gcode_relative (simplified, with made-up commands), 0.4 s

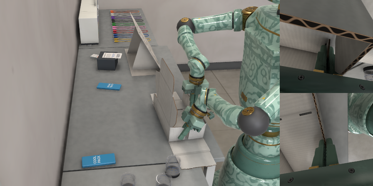R 371 -50 70, 2 1 -100, -100 -9 -3, 3. L 465 123 25, 48 4 -88, -9 100 0, 3. Base. Camera 758 1128 856, -10 -85 -51, -99 11 1

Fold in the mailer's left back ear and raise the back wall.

T1 G91 G1 X0.3 Y-0.1 Z-0.1 A0.0 B0.0 C0.0 S16.2
T2 G91 G1 X-0.1 Y0.0 Z0.0 A0.1 B-0.4 C0.2 S0.0
